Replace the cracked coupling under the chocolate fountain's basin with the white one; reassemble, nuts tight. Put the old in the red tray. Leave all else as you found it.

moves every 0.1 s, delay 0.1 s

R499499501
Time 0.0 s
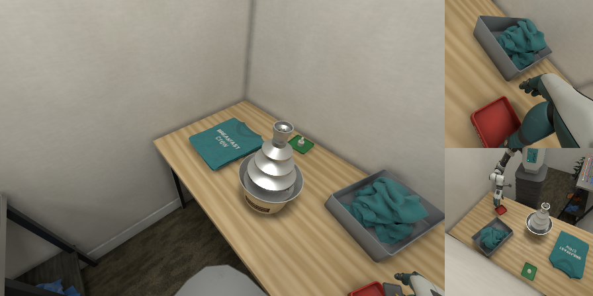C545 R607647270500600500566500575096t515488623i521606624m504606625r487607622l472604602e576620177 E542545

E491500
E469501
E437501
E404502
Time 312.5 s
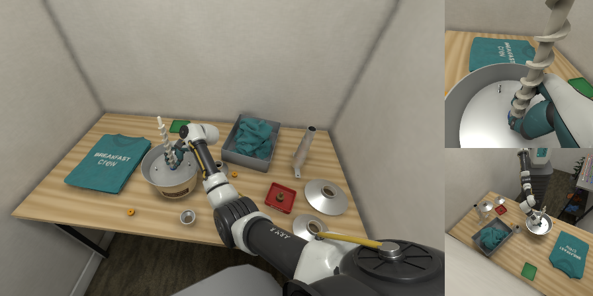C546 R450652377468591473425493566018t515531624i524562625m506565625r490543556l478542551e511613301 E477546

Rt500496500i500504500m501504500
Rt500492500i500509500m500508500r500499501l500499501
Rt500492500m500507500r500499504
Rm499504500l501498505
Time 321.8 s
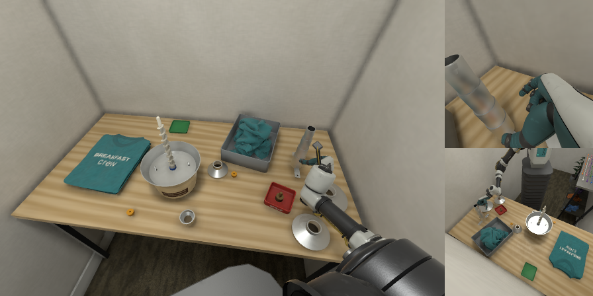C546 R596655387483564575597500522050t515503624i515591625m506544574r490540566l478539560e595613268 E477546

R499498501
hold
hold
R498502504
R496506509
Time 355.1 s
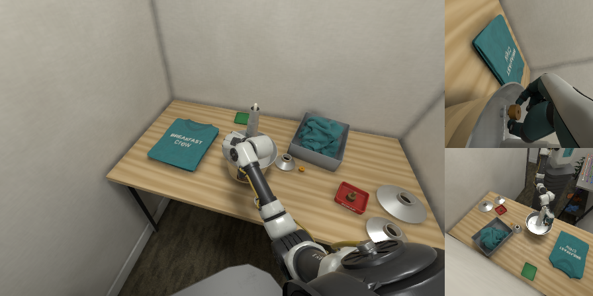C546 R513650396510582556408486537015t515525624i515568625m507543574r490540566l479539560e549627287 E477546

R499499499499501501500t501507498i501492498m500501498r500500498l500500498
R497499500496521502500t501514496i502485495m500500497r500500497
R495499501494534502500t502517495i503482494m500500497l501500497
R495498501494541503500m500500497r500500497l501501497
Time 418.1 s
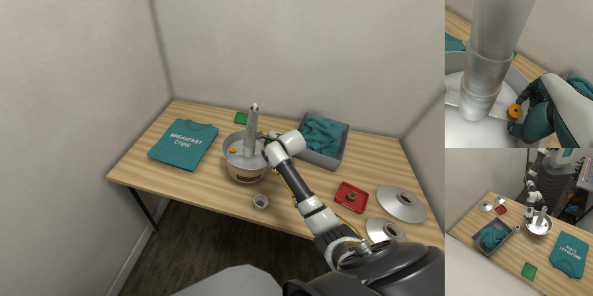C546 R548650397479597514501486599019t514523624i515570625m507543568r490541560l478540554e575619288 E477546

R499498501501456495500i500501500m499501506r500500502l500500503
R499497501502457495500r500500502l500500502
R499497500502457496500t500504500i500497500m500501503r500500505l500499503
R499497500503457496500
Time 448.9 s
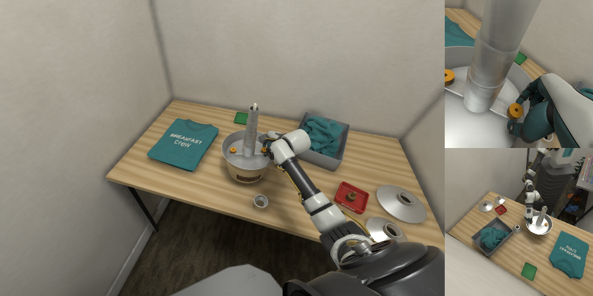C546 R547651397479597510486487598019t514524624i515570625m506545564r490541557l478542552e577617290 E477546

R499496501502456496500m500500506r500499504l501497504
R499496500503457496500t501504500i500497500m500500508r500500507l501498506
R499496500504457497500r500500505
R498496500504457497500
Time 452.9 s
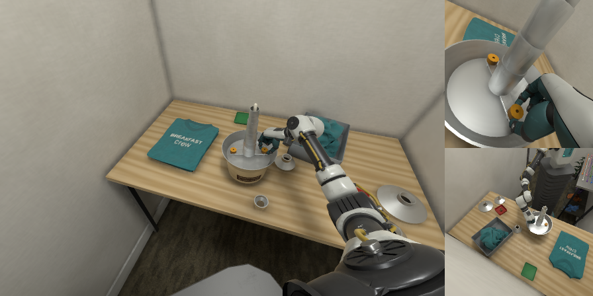C546 R547651397481598502440487579011t511529623i516566625m506543570r490540562l479539556e580610298 E477546

R501498498498543505500t507517495i502480493m500500497r500500497l500500498
R501498498499542505500m500500497r500501497l500500498
R499498497500544506500t509517496m500500497l500500498
R498498496501546505500t510517495i503482494m500500497r500501497l500501498
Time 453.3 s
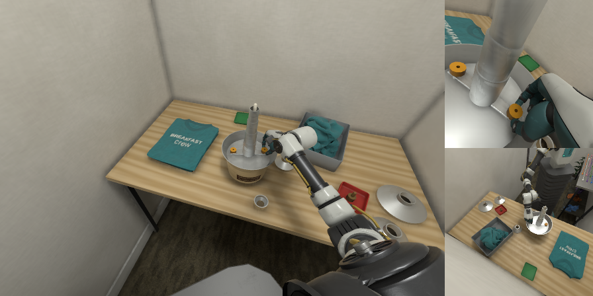C546 R548651397478597510487487598010t510529623i515565625m507543567r490540559l479540554e578616290 E477546

R498498496502548505500
R498499496502549505500t512517495m500501498r500501498l500501498
R496499497503550505500
R495498498504550505500
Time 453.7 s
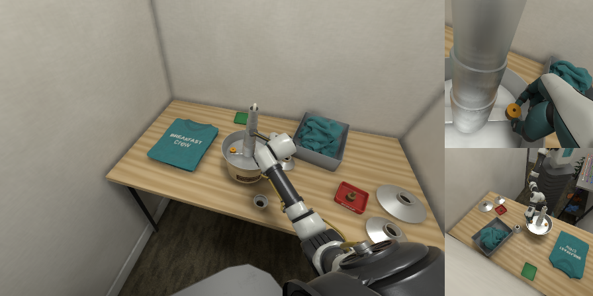C546 R548651396485595527558486580007t510531622i516563625m507544564r490541557l478541551e558626286 E477546

R493497499505539503500m500501499r500502499l500501500
R493497501503521501500
Rt514510498i502487496l500501500
Rt513507499i501490497
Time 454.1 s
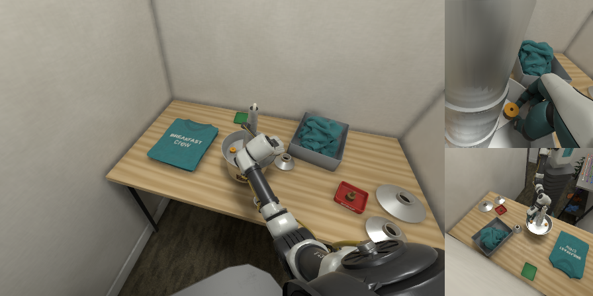C546 R548651395493594535582485555003t509535622i516561624m507545563r490543556l478542551e547627288 E477546

Rt513505499i501492497
Rt509503500i500495499
Rt503501500i500498500
Rt500499500i500501500
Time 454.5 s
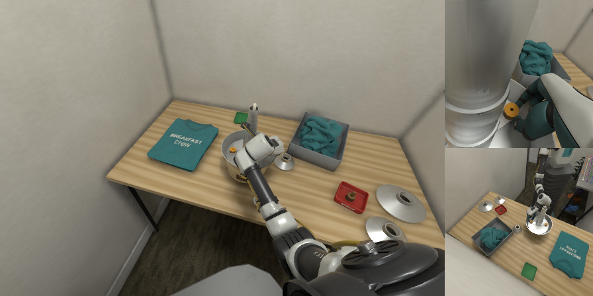C546 R548651396494594535583485554005t509534622i515562625m507545563r490543556l478542551e546627288 E477546

Rt501497500i500502499
Rt502494500i500503499
Rt507489502i500507500m500498503r500498504l501498503
Rt510488503i500507501m500498507r500499503l500499503
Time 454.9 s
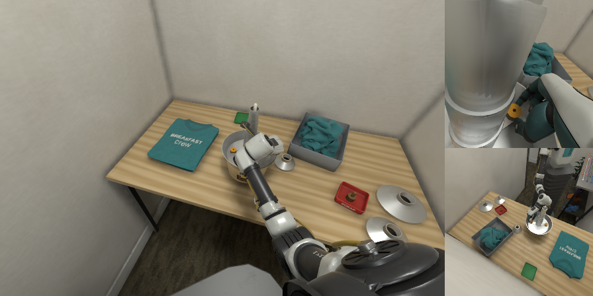C546 R548650396493593535583485554011t506530622i515567624m507545563r490543556l478542551e546627288 E477546

Rt510489503i500506501m500499509r500498507l500499504
Rt504496501i500502500r500500504l500499502
R500495499500501500500t500501500m499501505r500500504l501498504
R500490500i500499500r500500502
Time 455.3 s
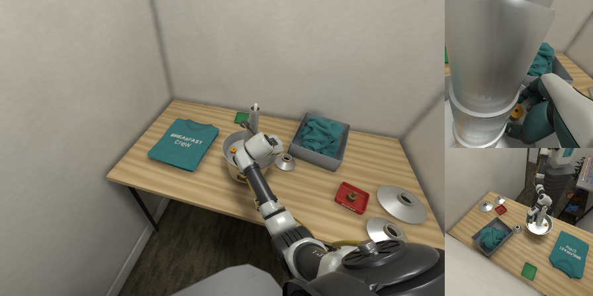C546 R548650396493593535583486554024t516520624i515573625m507544572r490541563l478540556e546627288 E477546

R499486500500499500500r500500502l501499503
R499485500500495500500m500500501
R500487500500489499500r500499502l500500502
R501491499499484498500
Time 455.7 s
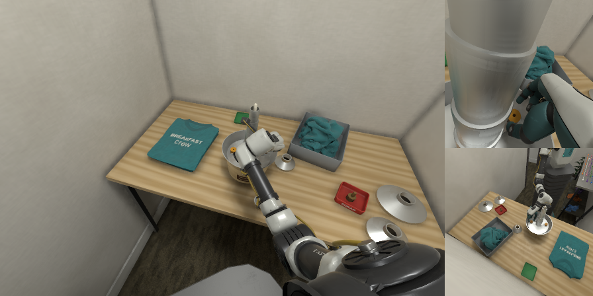C546 R548646397492593535581486558022t515521624i515573625m506544574r490541565l479539559e547626289 E477546

R501493499499481498500
R500493499499480498500
R500493499499480498500
R500493500499481497500
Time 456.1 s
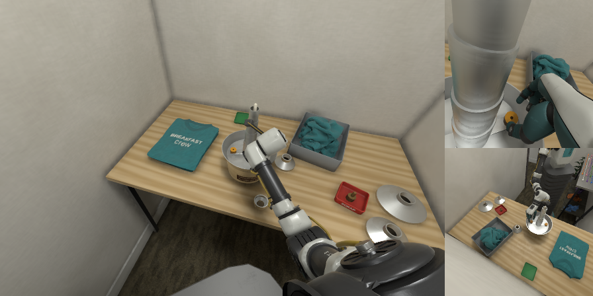C546 R548644397486594530562485577022t515521624i515573625m506543574r490540566l478539560e555626288 E477546

R500493500499481497500
R499493500499480498500
R499493500499480498500
R500493500499481498500
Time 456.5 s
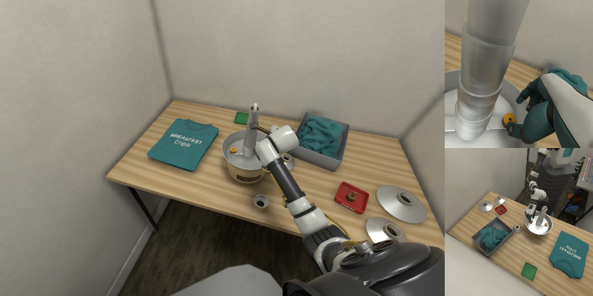C546 R548642397482595524538484591022t515521624i515573625m506543574r490540566l478539560e565624287 E477546

R500493500499481498500
R500493500499480498500
R499493500499480498500
R499493499500482498500
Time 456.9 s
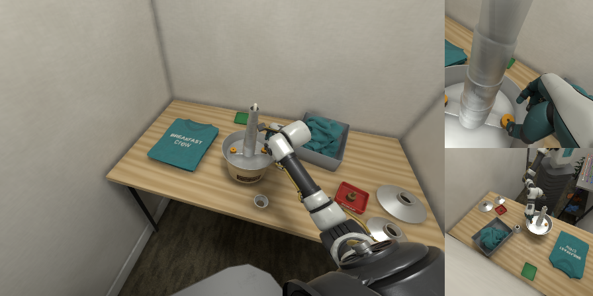C546 R548639397479596516508485599022t515521624i515573625m506543574r490540566l478539560e576618289 E477546

R500492496500487500500
R501491491501494501500t500493500i500506500
R502489484502504503500t500482500i500518500
R503488478503511504500t500481500i500518500
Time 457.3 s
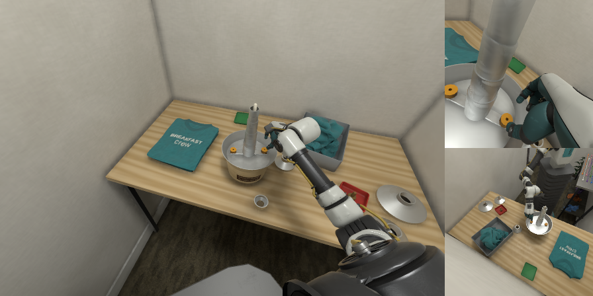C546 R548636394477596516499484599032t515515625i515579626m506544574r490540566l478539560e584614287 E477546

R503488475504516505500
R503488474505518506500
R502488475505518506500
R502489478504516505500
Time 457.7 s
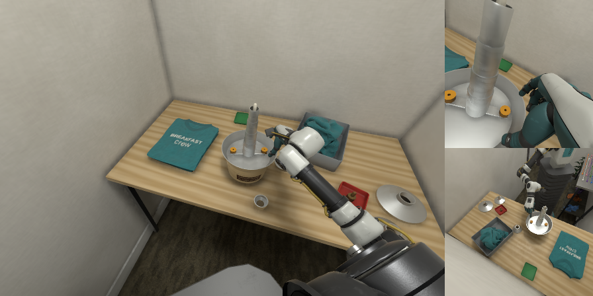C546 R549632386475593526520479596051t515502624i515591625m506544574r490540566l478539560e590613280 E477546

R501491484503512504500
R500494489502508503500
R500496495501504501500
R499498498
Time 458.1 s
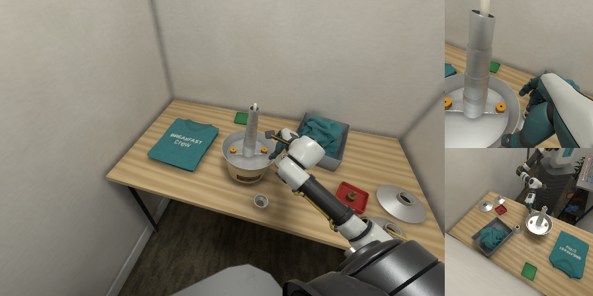C546 R550629380474590534536476590051t515501624i515591625m506544574r490540566l478539560e594612273 E477546

hold
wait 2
R498499500
R498500501
R498501501
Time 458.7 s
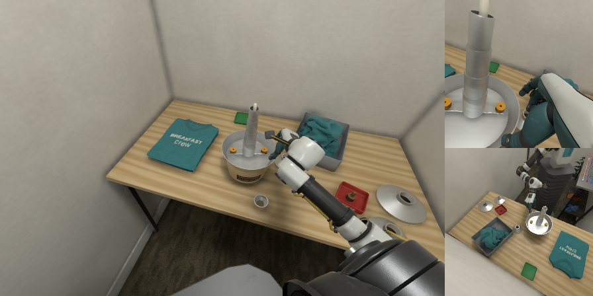C546 R550629380475591534536476590051t515501624i515591625m506544574r490540566l478539560e593613274 E477546

R498500501
hold
hold
hold
B499499499
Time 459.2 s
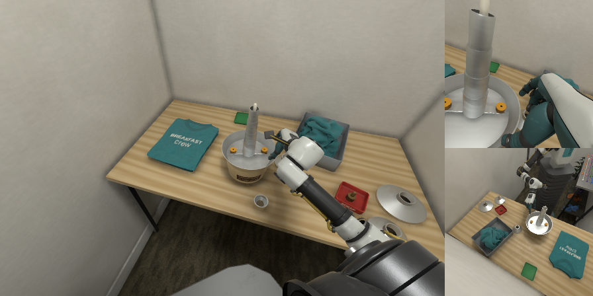C546 R550630380475591534536476590051t515501624i515591625m506544574r490540566l478539560e592614274 E477546

B496494494
B491487488
B487480481
B483475476
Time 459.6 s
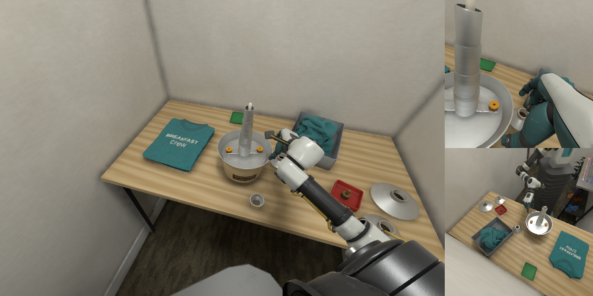C546 R551630380475591534536477590051t515501624i515591625m506544574r490540566l478539560e595613273 E477546

B480471472
B478470471
B479471472
B481473474
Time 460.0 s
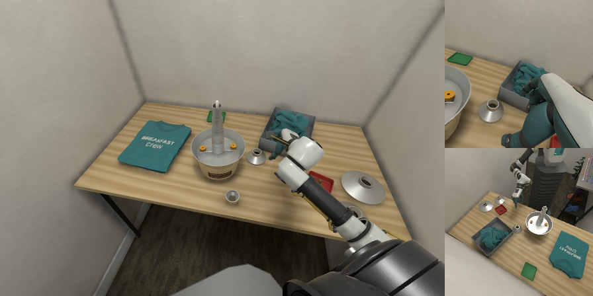C546 R550630380474591534536477590051t515501624i515591625m506544574r490540566l478539560e592613273 E477546

B484476477
B488482482
B492489489
hold
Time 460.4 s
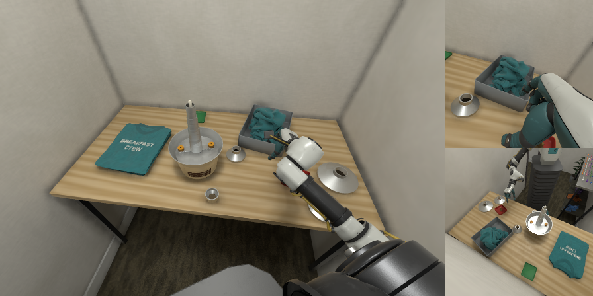C546 R549630380474590534536476590051t515501624i515591625m506544574r490540566l478539560e590614274 E477546

hold
hold
hold
hold
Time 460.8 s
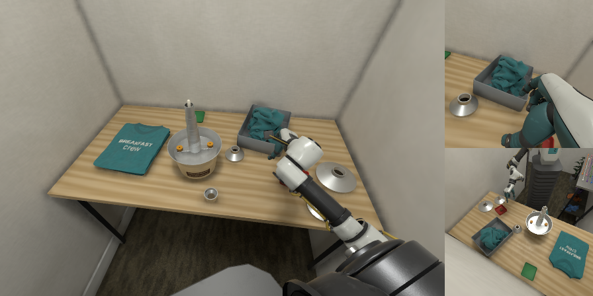C546 R550630380475591534536476590051t515501624i515591625m506544574r490540566l478539560e593614273 E477546

hold
hold
hold
hold
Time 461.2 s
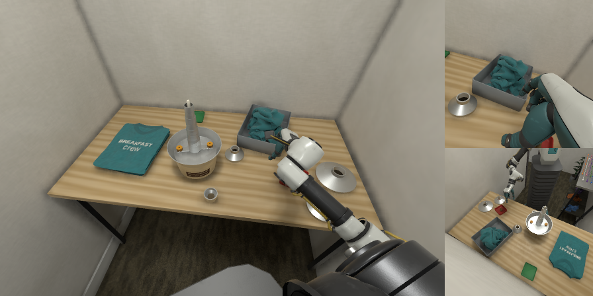C546 R550630380474591534536477590051t515501624i515591625m506544574r490540566l478539560e592613274 E477546

hold
hold
R504502499500502500500
R511506498501505500500
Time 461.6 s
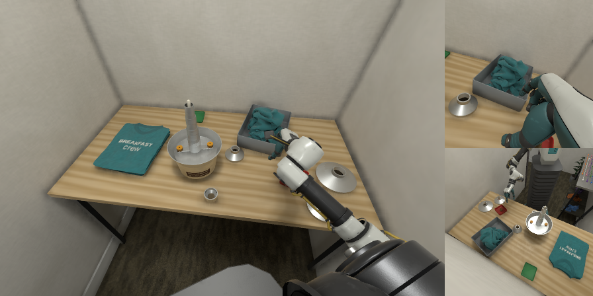C546 R550630380475591534536476590051t515501624i515591625m506544574r490540566l478539560e592614273 E477546

R521512497501510501500
R529516496502514502500
R535521495502517502500
R537522494503518502500
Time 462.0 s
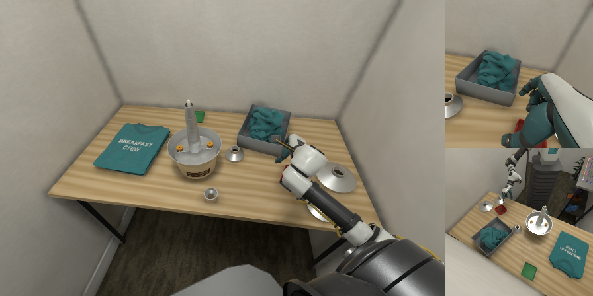C546 R560635379478589539550476583051t515501624i515591625m506544574r490540566l478539560e597611270 E477546

R538522494503519502500
R537520495503519502500
R534517495503518504500
R531515495504517505500
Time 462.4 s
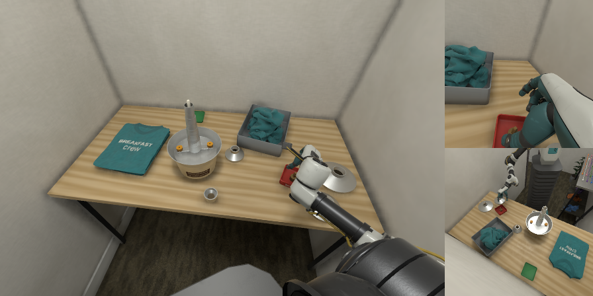C546 R576644377486587547570475567051t515501624i515591625m506544574r490540566l478539560e600608266 E477546

R530512495505517506500
R529511494506517507500
R528509494506517507500
R527509495506517507500
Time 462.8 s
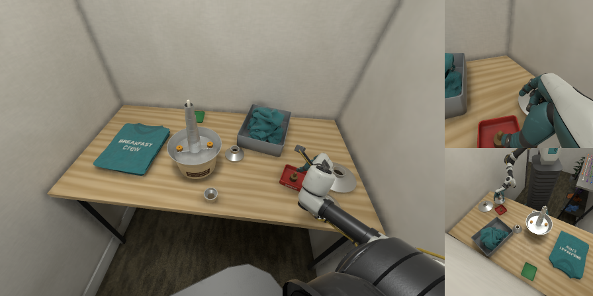C546 R588650375490582556586478547051t515501624i515591625m506544574r490540566l478539560e602606264 E477546

R527509495506517507500
R528510495505517507500
R529510496505517507500
R530510498506517506500
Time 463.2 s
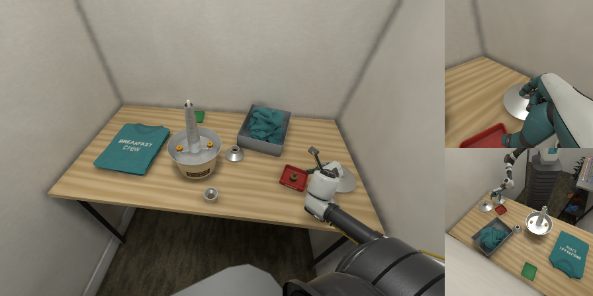C546 R602654374497576565597486520051t515501624i515591625m506544574r490540566l478539560e603606263 E477546

R531511498506517505500
R532512499505517504500
R533512499505518504500
R532511499505518504500
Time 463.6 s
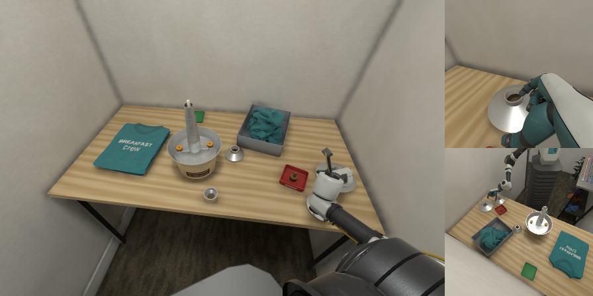C546 R616660374509571570600492496051t515501624i515591625m506544574r490540566l478539560e600608265 E477546

R530511499505517504500
R527510499505515504500
R521507499504511503500
R513503499502508502500
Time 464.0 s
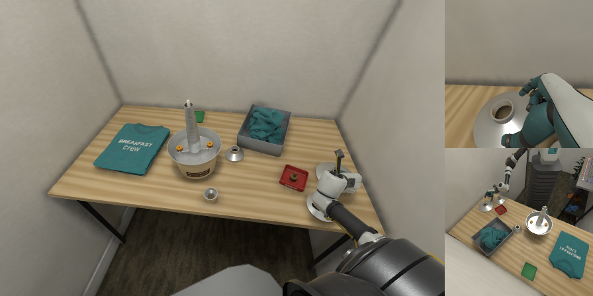C546 R627664373519567572597498476051t515501624i515591625m506544574r490540566l478539560e597611268 E477546

R506501499
R501499500
hold
hold
hold
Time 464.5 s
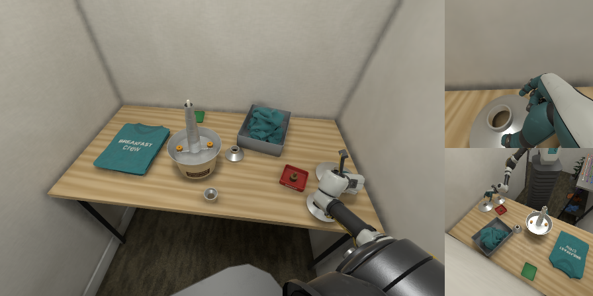C546 R630665373521567571596500471051t515501624i515591625m506544574r490540566l478539560e596611270 E477546

hold
hold
R500497500
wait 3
R500502504
R501506509
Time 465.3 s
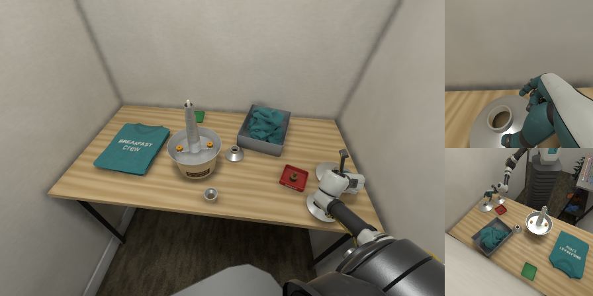C546 R630664373521567571596500471051t515501624i515591625m506544574r490540566l478539560e596611270 E477546

R503511515
R504514519
R504515519
R503514517t500501500i500499500
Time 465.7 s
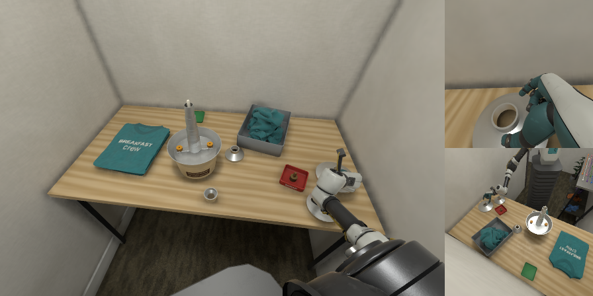C546 R631669379521567571596500472051t515501624i515591625m506544574r490540566l478539560e590615276 E477546

R502510511t500507501i500494501m500500499r500500499l500500499
R501505507t500503500i500497500m501500500r499500500l501500500
R500501502t500508500i500492500m500500499r500500499l500501499
R499499500t500498500i500502500m500500501r500500501l500501500
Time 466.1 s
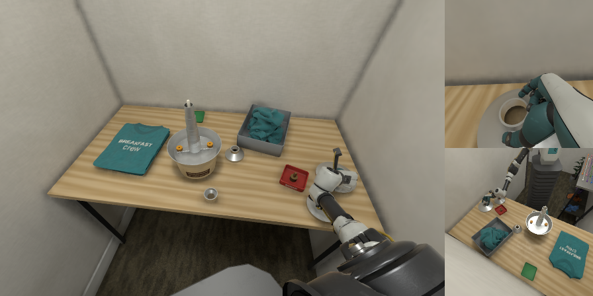C546 R633674384521567571596500472045t515506625i515588626m506544574r490540565l479539559e583617283 E477546

Rt500499500i500502500
Rt500504500i500495500l500500501
Rt500510500i500491500
Rt500510500i500490500
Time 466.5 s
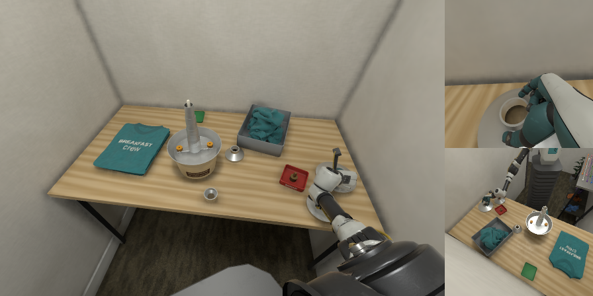C546 R633674384521567571596500472041t515508625i515584626m506544575r490540566l478539560e582617283 E477546

Rt500499500i500500499m500500499
Rt501503499i501495499r500500499l501500499
Rt501512498i501486498m500500497r500500497l501500497
Rt502520497i502479497m500500497
R499495499t501519497m500500497r500500497
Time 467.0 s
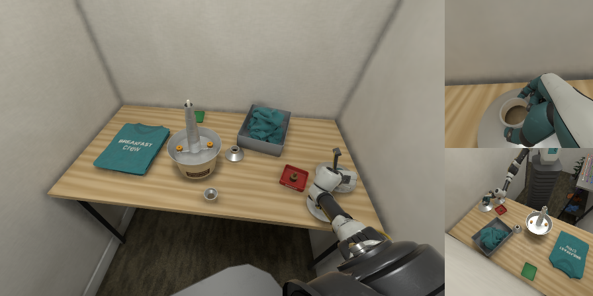C546 R633674384521567571596500472034t515513624i515579625m506544574r490540565l479539559e582617283 E477546

R499492499t501523496i502478496m500500497r500500497l501500498
R500486500m500500497r500500497l501500498
R499482500t502523496m500500497r500500497l500500498
R500476499m500500497r500500497l500500498
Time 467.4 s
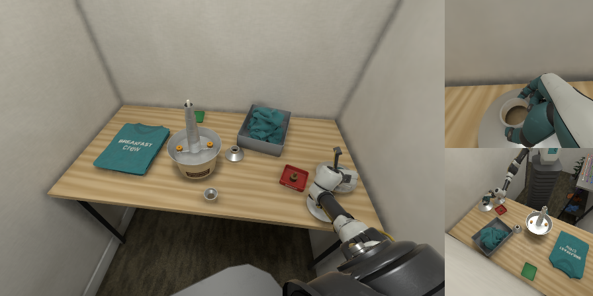C546 R633672384521567571596500472032t514514624i515578625m506544569r490540562l479539556e584616282 E477546

R499474499
R499477499t503523496m500500497r500501497l500501498
R499483499
R499490500m500500497l500501498
